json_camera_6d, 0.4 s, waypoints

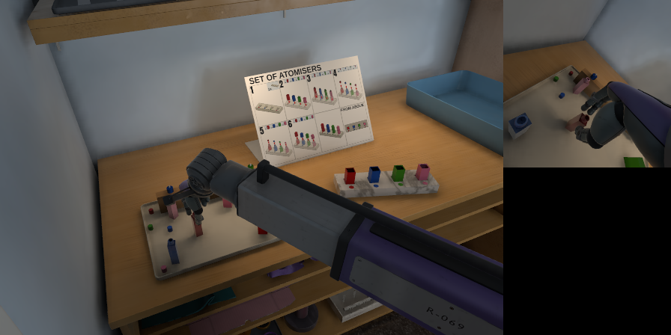R -142 118 884, 5 82 58, -48 -49 73, 30, tips 15 25 122, 24 69 123, 7 70 123, -9 31 78, -18 32 70. Base. Camera 1466, -5 -82 -57
{"arm": {"position": [-0.142, 0.118, 0.884], "rotation": [-0.876, 0.313, -0.367, -0.480, -0.486, 0.731], "gripper": 0.030, "thumb": [0.015, 0.025, 0.122], "index": [0.024, 0.069, 0.123], "middle": [0.007, 0.070, 0.123], "ring": [-0.009, 0.031, 0.078], "little": [-0.018, 0.032, 0.070]}, "base": [0.000, 0.000, 0.000]}

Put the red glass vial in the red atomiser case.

{"arm": {"position": [-0.142, 0.118, 0.885], "rotation": [-0.876, 0.313, -0.367, -0.480, -0.486, 0.731], "gripper": 0.022, "thumb": [0.015, 0.030, 0.121], "index": [0.024, 0.066, 0.123], "middle": [0.007, 0.067, 0.123], "ring": [-0.009, 0.031, 0.078], "little": [-0.018, 0.032, 0.071]}, "base": [-0.001, 0.000, 0.000]}
